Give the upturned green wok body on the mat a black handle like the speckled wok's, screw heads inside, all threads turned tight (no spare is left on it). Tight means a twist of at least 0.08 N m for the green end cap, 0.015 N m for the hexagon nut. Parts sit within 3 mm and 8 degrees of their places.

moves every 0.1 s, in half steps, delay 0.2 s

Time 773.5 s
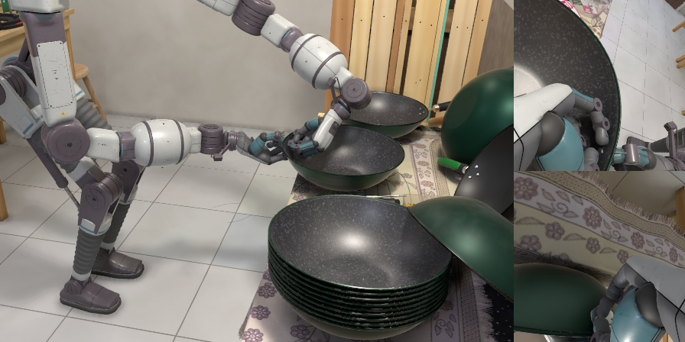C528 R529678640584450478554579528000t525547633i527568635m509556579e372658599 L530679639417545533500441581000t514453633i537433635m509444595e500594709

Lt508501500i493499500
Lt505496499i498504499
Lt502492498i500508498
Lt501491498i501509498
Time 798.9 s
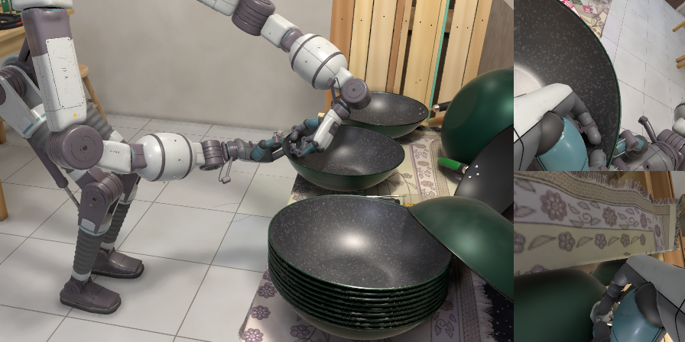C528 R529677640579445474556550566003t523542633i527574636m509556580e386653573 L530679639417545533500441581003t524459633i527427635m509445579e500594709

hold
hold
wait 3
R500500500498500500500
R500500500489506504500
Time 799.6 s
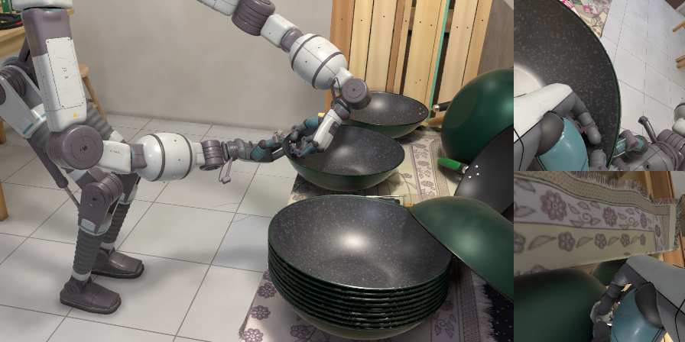C528 R529677640579445474556550566003t523542633i527574636m509556580e386653573 L530679639417545533500441581003t524459633i527427635m509445579e500594709

R498500502479512508500
R498498502476514511500i500501500m500500502 Li500499500m500501503
R496500503474514511500m500499504 Lt500499500m500500507
R496500501474514511500t501500500m500499508 Lm500500507
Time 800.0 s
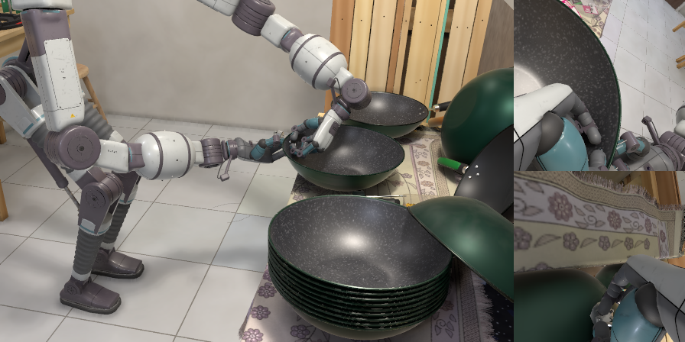C528 R529677640580446476557559557003t523542633i527574636m509556580e380655581 L530679639417545533500441581003t524459633i527427635m509445579e500594709

R498500500474514511500m500499509e470510553 Lt500499501m500500506
R498500500474514511500m500500507e487504535 Lm500500504e504492501
R498500500476514511500m500500505e500502520 Lm500500503
R498500502485508507500 L500500500
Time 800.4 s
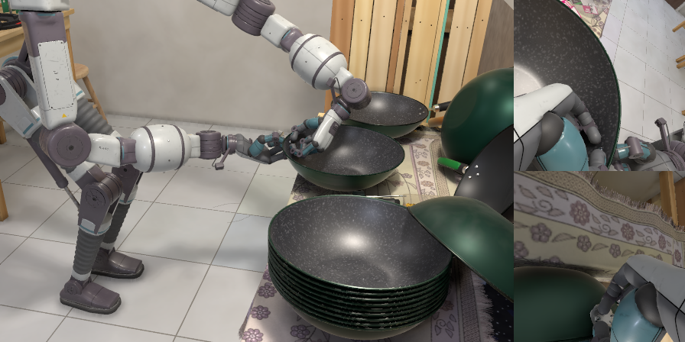C528 R528677640583449478556574538002t524542634i527575636m509554589e374658591 L530679639417545533500441581002t524458633i527426635m509446587e501593709

hold
hold
R502500500m500500501
R506500499
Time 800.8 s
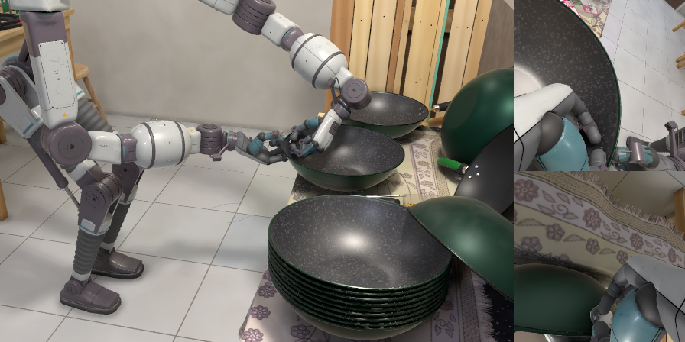C528 R528678640584450479554579528003t524542634i527575636m509554592e374658592 L530679639417545533500441581002t524458633i527426635m509446589e501593709

R506500499 Lt499500500
R505500497
hold
Lt500501500
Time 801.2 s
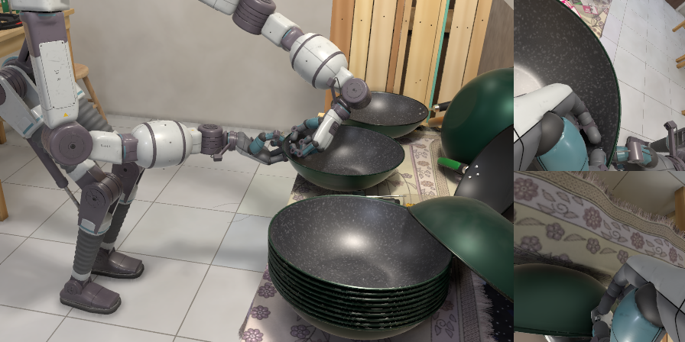C528 R529678640584450478554579528002t524542634i527575636m509554593e375658592 L530679639417545533500441581001t524457633i527426635m509446589e501593709

hold
Ri500501500
Rt500502500i500498500 Lt500499500i500502500m499500504
Rt500505500i500495500 Lt500495500i500505500
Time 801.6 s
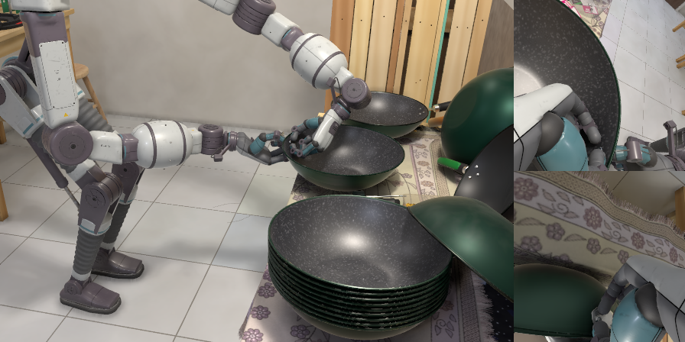C528 R529678640584450479554579528002t524542634i527574635m509554593e375658592 L530679639417545533500441581002t524458633i527426635m509446589e501593709

hold
Rt500504500i501495500 Li500505500m500500501
Rt500499500i501495500 Lt500502500i500505500
Ri501495500 Lt500501500i500501500
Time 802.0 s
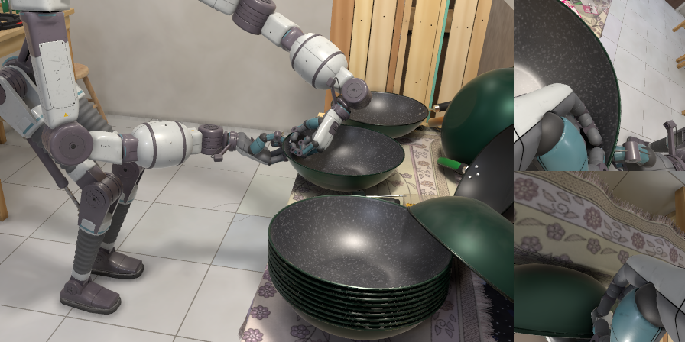C528 R529678640584450478554579528000t524545634i527571636m509554593e375658592 L530679639417545533500441581000t524454633i527430635m508446593e501593709

Rt500502498i500499499m500500499 Lt501498499i501502498m500500498
Rt500504498i500499498m500500496 Lt501495498i501503497m500501496
Rt500503499i500500499 Lt501493497i501505497
Rt500504499i500498499m500500496 Lm500500496
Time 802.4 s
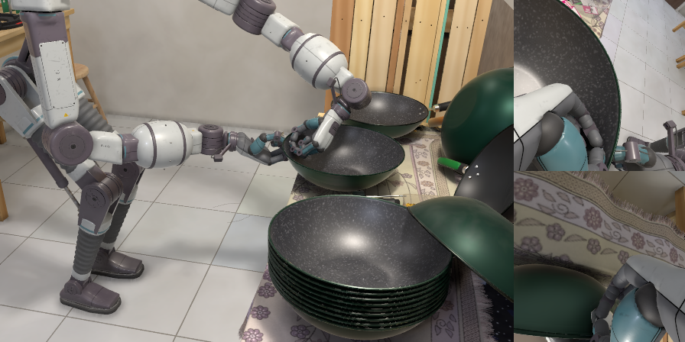C528 R529678640584450478554579528000t524545633i528568635m509554592e375658592 L530679639417545533500441581000t524455633i528432635m508446592e501593709

Rt500503499m500500496 Lm500500496
Ri500497499m500500496 Lm500500496
Rm500500496 Li501503499m500500496
Rm500500497 Lm500500496
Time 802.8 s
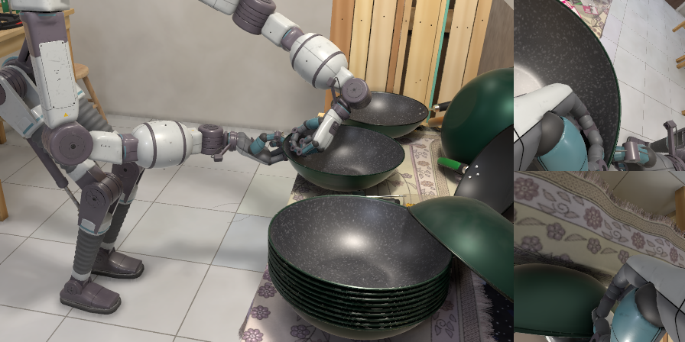C528 R529678640584450478554579528000t524546633i527568635m509554587e375658592 L530679639417545533500441581000t524451631i528435633m508446587e501593709

Li500503499m500500496
Lt501496499i500503499m500500496
R500500500 Lm500499497
Lt500497499m500499497
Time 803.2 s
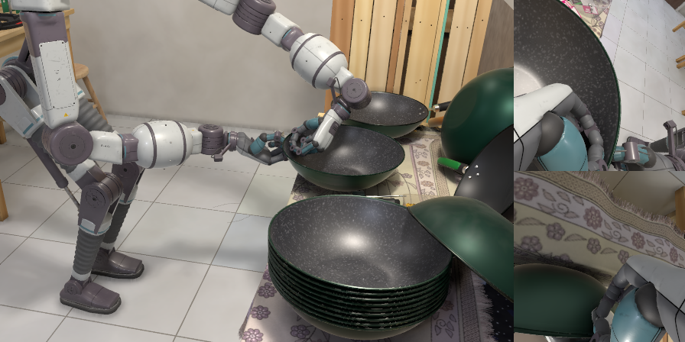C528 R529678640584450478554579528000t524546633i527568635m509554583e375658592 L530679639417545533500441581000t524451632i528435634m508446582e501593709

Lt500500501i500500501
Lt500501501i500498501m500500501
Lt500504501i499495501m500501507
Lt500505501i499493501m500500507
Lt500506501i499493501m500502510
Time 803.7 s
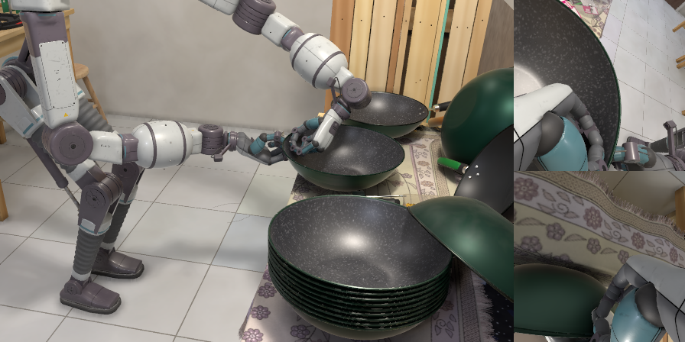C528 R529678640584450478554579528000t524545633i527568635m509554583e375658592 L531679639417545533500441581000t524452633i528433635m508446581e501593709

Lt500506501m500500504
Lt500505501m500499507
hold
Lt500501501
